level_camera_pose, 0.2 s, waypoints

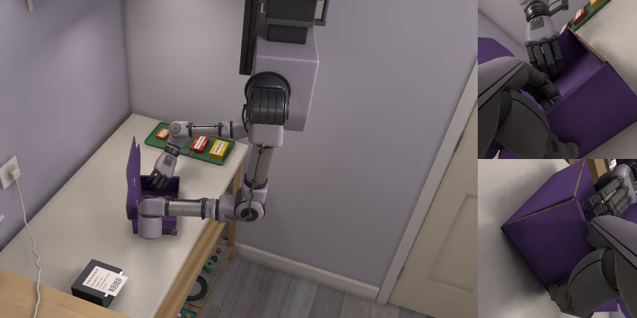R -221 1362 1447, -49 86 -14, 6 -12 -99, 3, tips 11 40 121, 21 58 124, 5 59 124, -12 61 120, -31 63 109. L -212 1336 1237, -17 93 31, 1 32 -95, 49, tips 15 -16 124, 23 -78 125, 5 -81 125, -13 -76 122, -34 -77 110. Base. Camera 1380, 5 64 77, 100 -7 0
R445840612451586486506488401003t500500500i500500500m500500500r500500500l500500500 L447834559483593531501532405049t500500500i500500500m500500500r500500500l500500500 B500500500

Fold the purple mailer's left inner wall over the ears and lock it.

R446843611452587486506488401001t508527486i499482492m500492497r500499499l500499500 L446837558476594522501523403039t500494499i500505500m500503500r500503500l501503500
